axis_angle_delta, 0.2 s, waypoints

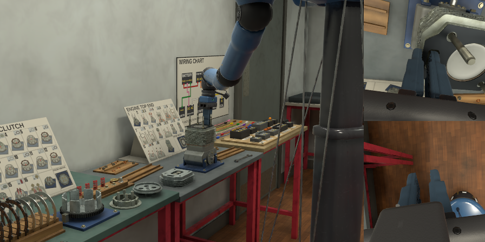R 364 -390 1064, 44 -26 -86, -74 -65 -18, 17. L 663 99 981, -4 8 -100, -58 81 9, 10. Base. Camera -1272 1060 1349, 91 -39 -17, -40 -92 0

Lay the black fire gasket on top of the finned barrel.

right position: 0.0 0.0 0.0
left position: 0.0 0.0 -0.1; rotation: 0.69 0.72 -0.05 0.2; gripper: 2.2
base: 0.0 0.0 0.0
